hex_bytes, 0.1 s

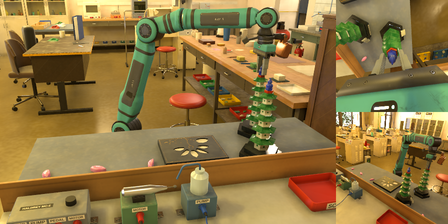R 411 321 1289, 0 100 0, -20 0 98, 36. Camera 619, 0 37 93, 100 0 0

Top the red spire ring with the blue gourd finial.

80080276B800800800AB1
